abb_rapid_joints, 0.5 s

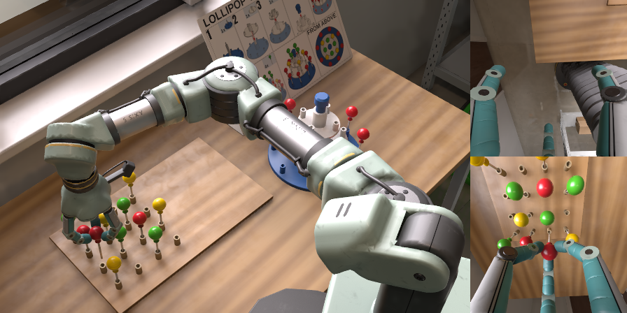R joints 88 39 -92 87 -125 105 77, 556 -239 897, 0 0 -100, -46 89 0, 20, tips 0 -17 146, 16 10 146, -16 9 146. L joints 116 41 -90 113 -107 121 -58, 415 181 1103, 0 0 -100, 0 -100 0, 142, tips 0 82 147, 71 -41 147, -71 -41 147. Torso joints 338. Base. Camera 87 348 1887, 21 -64 -74, -95 -31 0
T_ROB_R: MoveAbsJ [88.4,39.2,-91.9,87.2,-124.6,104.9,77.5], vmax, fine, tool0;
T_ROB_R: g_MoveTo 20.0;
T_ROB_R: Set_thumb [0.0,-16.8,146.1];
T_ROB_R: Set_index [16.5,9.7,145.7];
T_ROB_R: Set_middle [-15.7,8.9,146.2];
T_ROB_L: MoveAbsJ [115.7,41.4,-89.6,113.0,-107.2,121.5,-58.3], vmax, fine, tool0;
T_ROB_L: g_MoveTo 142.1;
T_ROB_L: Set_thumb [0.0,82.0,146.6];
T_ROB_L: Set_index [71.1,-41.0,146.5];
T_ROB_L: Set_middle [-71.1,-41.0,146.5];
Set_torso [337.6];
Set_base [0.0,0.0,0.0];

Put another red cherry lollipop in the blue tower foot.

T_ROB_R: MoveAbsJ [98.0,53.9,-91.5,102.3,-122.3,114.9,79.8], vmax, fine, tool0;
T_ROB_R: g_MoveTo 4.8;
T_ROB_R: Set_thumb [0.0,-9.3,143.2];
T_ROB_R: Set_index [6.5,3.7,141.7];
T_ROB_R: Set_middle [-5.5,3.2,141.5];
